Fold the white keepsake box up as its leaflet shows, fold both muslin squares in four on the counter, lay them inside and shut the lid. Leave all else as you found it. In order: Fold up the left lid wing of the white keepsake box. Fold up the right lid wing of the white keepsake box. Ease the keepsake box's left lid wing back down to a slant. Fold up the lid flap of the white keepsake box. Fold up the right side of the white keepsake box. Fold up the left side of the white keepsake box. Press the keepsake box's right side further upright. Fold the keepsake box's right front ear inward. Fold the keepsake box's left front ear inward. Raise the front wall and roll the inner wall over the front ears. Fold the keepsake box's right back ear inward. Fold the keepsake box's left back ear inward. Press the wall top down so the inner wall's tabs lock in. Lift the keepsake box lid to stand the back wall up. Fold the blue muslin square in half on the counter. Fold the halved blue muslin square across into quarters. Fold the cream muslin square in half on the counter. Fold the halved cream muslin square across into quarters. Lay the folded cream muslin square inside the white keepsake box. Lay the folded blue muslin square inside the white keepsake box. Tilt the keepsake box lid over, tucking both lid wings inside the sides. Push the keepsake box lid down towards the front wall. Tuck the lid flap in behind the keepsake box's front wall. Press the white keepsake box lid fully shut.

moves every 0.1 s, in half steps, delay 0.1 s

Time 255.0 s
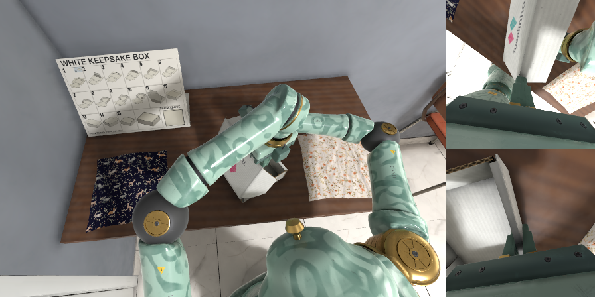C560 R537687353499600500585501553009e608635338 L525636320496600498585504553000e473596274

L501516503496500507500
L503516504496500507500
L503516504496500504500
L503516504497500505500
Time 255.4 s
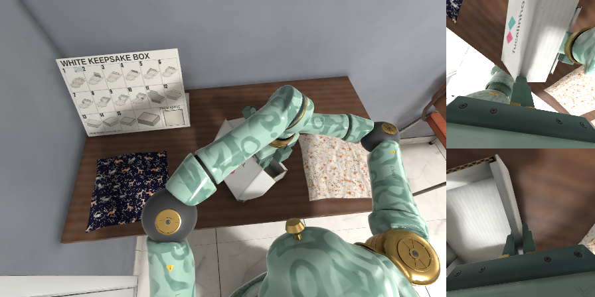C560 R537687353499600500585501553009e608635338 L526639320492600495584510553000e477596275

L503516504497500505500
L503514504
L504516504498500504500
L504516504
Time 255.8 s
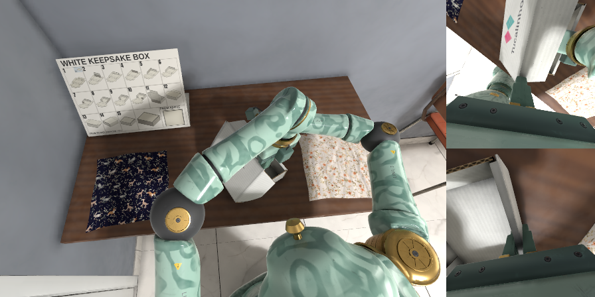C560 R537687353499600500585501553009e608635338 L527642320489599493584513553000e480597276

L504514504499500502500
L502512501499502502500
L502510501
L502506501499500502500
